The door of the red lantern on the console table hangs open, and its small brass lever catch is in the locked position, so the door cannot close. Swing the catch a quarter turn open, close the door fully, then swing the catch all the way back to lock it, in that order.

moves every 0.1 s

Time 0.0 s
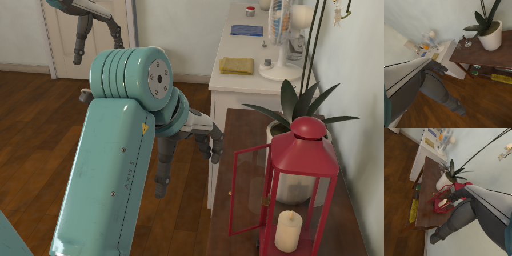C532 R500584363500600500565500576096t515488623i523605624m506606625e466584294 L449568452500600500435500424096t515512623i521394624m504394625e372535472

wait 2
Ri501500500
Ri502500500m501500500
Rm502500500
Rm502500500
hold
Ri501500500
hold
Ri500498501
R501503502498498499500t500505501i500491501m500494500
R502507506494494497500t500511501i500486501m500488500
R504511509491490495500t500511501i500488500m500488500
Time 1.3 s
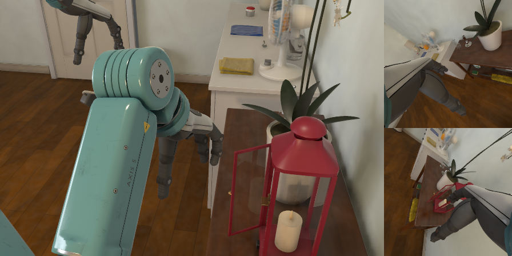C532 R500585364502600496562502578090t515493624i524596626m506600625e467583295 L449568452500600500435500424096t515512623i521394624m504394625e372535472

R504513512489488495500t500513500i500490500m500488500
R504514512488488494500t500512500i500489500m500488500
R505515512487488493500t500512500i500489500m500488500
R505515512487487494500t500512500i500489500m500488500
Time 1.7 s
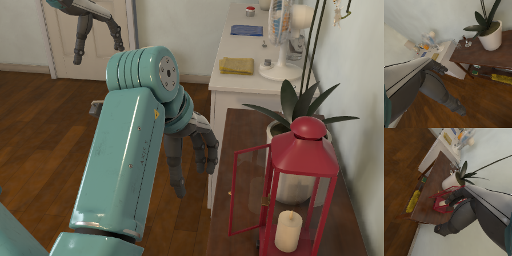C532 R502591368513597480548512587060t515508624i524582626m506585625e470578297 L449568452500600500435500424096t515512623i521394624m504394625e372535472

R505515512488487494500t500511500i500488500m500488500
R505515512488487494500t500510500i500488500m500488500
R504515511488487494500t500509500i500494500m500488500
R504515511488487494500t500510500i500494500m500495500
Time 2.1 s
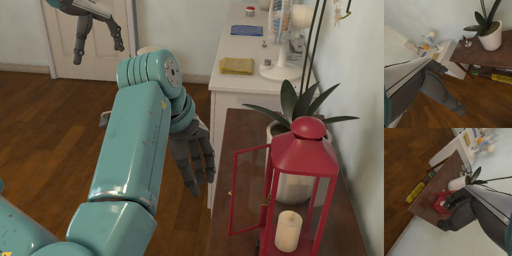C532 R505597373526590466532525591034t515521625i524569626m506570626e474573302 L449568452500600500435500424096t515512623i521394624m504394625e372535472

R504514511488487494500t500503500m500495500
R504514510487487494500t500504500
R505514510487487493500t500502499i500497499m500498499
R505514510488487493500t501510498i500495499m500495499
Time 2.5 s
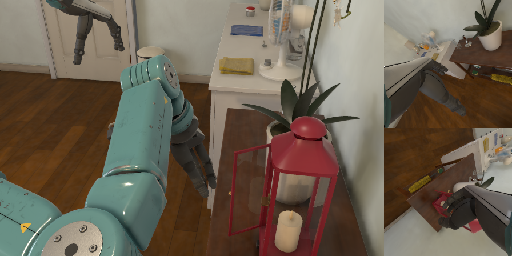C532 R508603377542579456518540590024t515526624i524565626m506565625e478569307 L449568452500600500435500424096t515512623i521394624m504394625e372535472

R504514510488487494500t500502500i500499500m500499500
R504514509488487494500i500502500m500501500
R505513509488487494500
R505513508488487494500
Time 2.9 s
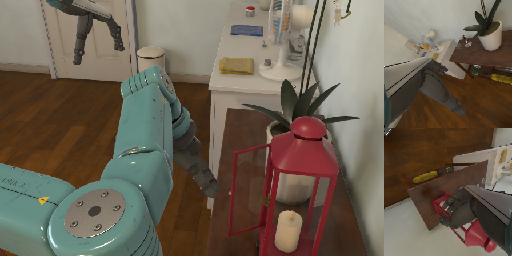C532 R510608381557567452505555583021t515529624i524565625m506565625e481565313 L449568452500600500435500424096t515512623i521394624m504394625e372535472

R505513507488487494500
R505512507488487494500
R505511507488487494500
R506512506487488494500e505490516
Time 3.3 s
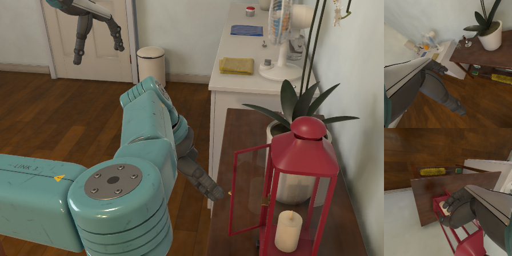C532 R513613384572552454496569572022t515529624i524565625m506565625e484563320 L449568452500600500435500424096t515512623i521394624m504394625e372535472

R506511505487488494500e504488515
R506510505488487494500e503492513
R506510505488487494500e504499512
R507509504488487494500e504501510
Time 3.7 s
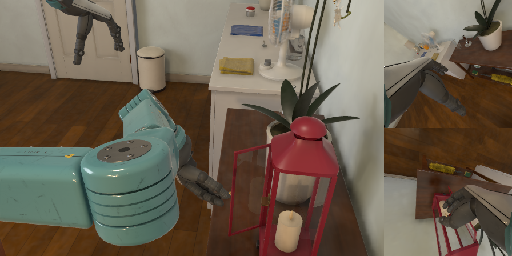C532 R516617386584537460491582556022t515529624i524565625m506565625e486560326 L449568452500600500435500424096t515512623i521394624m504394625e372535472

R507509503488487494500e502495511
R506509502488487494500e501490513
R507507503487487494500e502495510
R507506502487487494500e502497509
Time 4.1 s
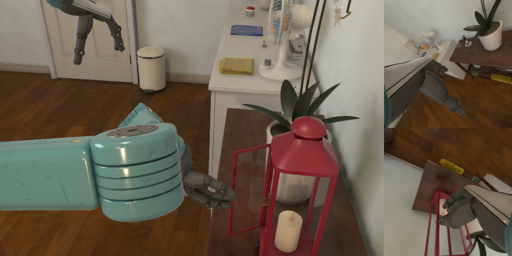C532 R520620388593522472490592538022t515529624i524565625m506565625e487557331 L449568452500600500435500424096t515512623i521394624m504394625e372535472

R507507499487487494500
R508506500488487494500
R509505501488487494500
R508504499488487494500
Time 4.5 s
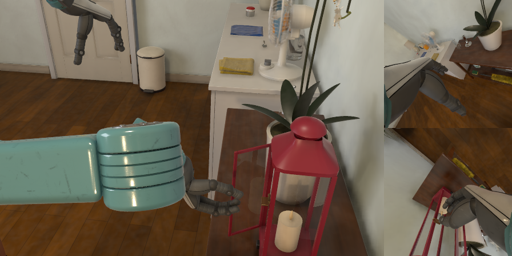C532 R523622389599510488493598518022t515529624i524565625m506565625e487557333 L449568452500600500435500424096t515512623i521394624m504394625e372535472

R508503498488488494500
R508502498489489494500
R507501498491491495500
R504500498495495498500
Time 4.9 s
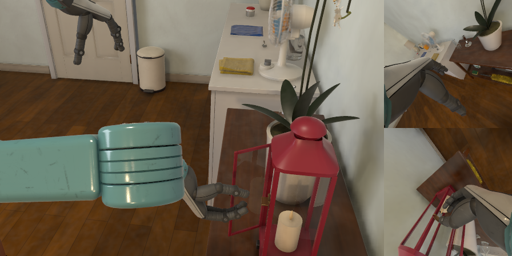C532 R527623388600501503499600502022t515529624i524565625m506565625e487557333 L449568452500600500435500424096t515512623i521394624m504394625e372535472

R501500499498498499500
hold
hold
R501500500
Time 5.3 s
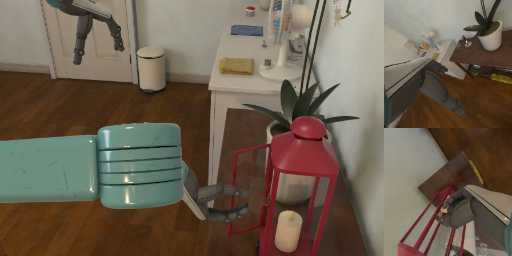C532 R527623388600500505500600500022t515529624i524565625m506565625e487557333 L449568452500600500435500424096t515512623i521394624m504394625e372535472

R507500499t500501500i500501500
R513500498t500506499i500498500m500498500
R516500497t500502500i500499500m500499500
R516500498t500503499
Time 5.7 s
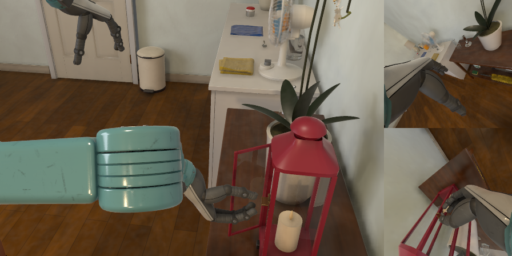C532 R531623387600500505500600500017t515532624i524564625m506564625e487558331 L449568452500600500435500424096t515512623i521394624m504394625e372535472

R513500498t501509498i499496499m500496499
R509500498t500499500i500501500m501500500
Rt500505498i500497499m500497499
R501500500t499495502i501500501m500500501
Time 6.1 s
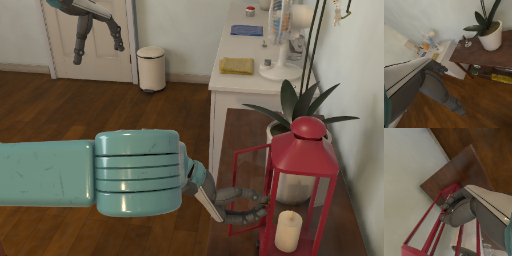C532 R536623387600500505500600500013t516535623i523563625m507563624e487558330 L449568452500600500435500424096t515512623i521394624m504394625e372535472

Rt500501500i500499500m500499500
Rt500506498i499498499m500497499
Rt500502500i500497500m500496500
Rt500500501m500497501
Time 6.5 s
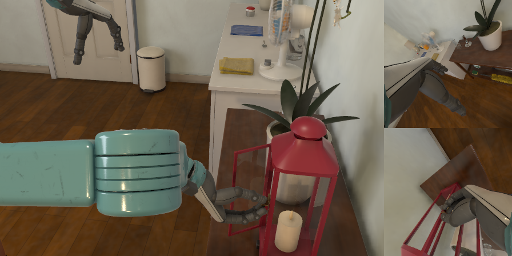C532 R536623387600500505500600500008t515537623i523560625m506559624e487558330 L449568452500600500435500424096t515512623i521394624m504394625e372535472

Rt500494502m500497501
Rt500495501i500496500m500496500
Ri500496500m500495500
Ri500496500m500495500
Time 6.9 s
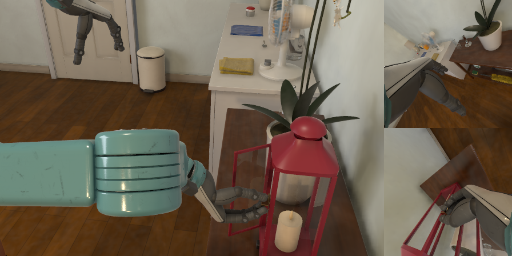C532 R535623387600500505500600500009t515532624i524557625m506555625e487558330 L449568452500600500435500424096t515512623i521394624m504394625e372535472

Ri500496500m500495500
Ri500496500m500500499
Ri500495500m500501499
Rt500507498i499498499m500496498
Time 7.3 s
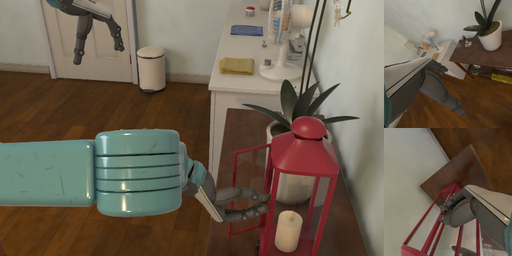C532 R535623387600500505500600500007t515532624i524553626m506554625e487558330 L449568452500600500435500424096t515512623i521394624m504394625e372535472

Rt501514496i498496497m499492497
Rt502520493i497492496m499489495
Rt502516494m499490495
R500499500m499490495
hold
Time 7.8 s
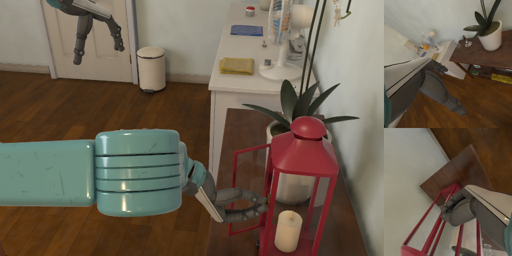C532 R536623387600500505500600500000t515539623i523552625m507552625e487558330 L449568452500600500435500424096t515512623i521394624m504394625e372535472

R500499500506500500500
R500499500515500501500
R500500500525500501500
R500500500534500502500
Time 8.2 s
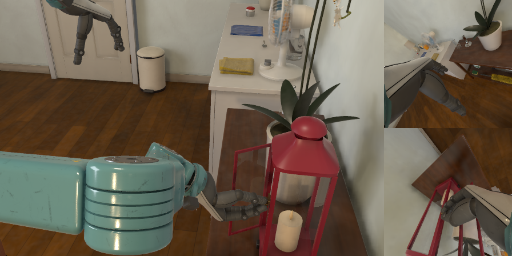C532 R536623387600500504499597526000t514539623i522550624m506554625e485562323 L449568452500600500435500424096t515512623i521394624m504394625e372535472

R500500500539500502500
R500500500541500501500i500496498m499486493
R500501500541500501500
R500501500541500502500t505515494i500498499m497485492
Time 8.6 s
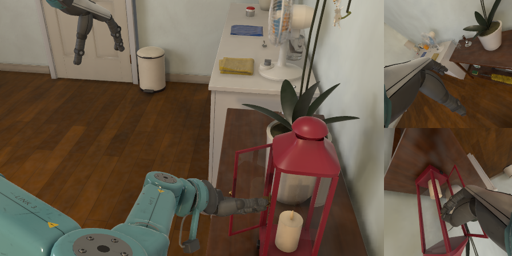C532 R536623387600500504497565576000t513538623i523548623m510555626e477575306 L449568452500600500435500424096t515512623i521394624m504394625e372535472

R500501501540499502500
R499501501539500501500e491512491
R499501501537500501500
R500500501536500501500
